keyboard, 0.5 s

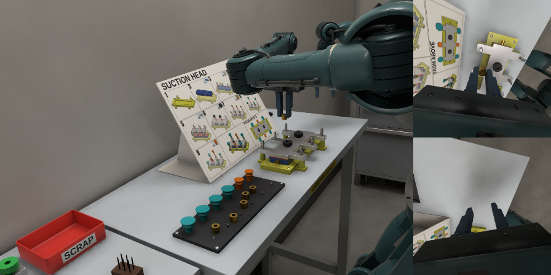R 383 346 1269, 0 100 -1, 98 0 -20, 41. L 210 352 1100, 0 100 -1, 82 0 -57, 16. Base. Camera 468, -3 35 94, 100 8 0

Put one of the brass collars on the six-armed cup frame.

L> d12 f20 w31 x4
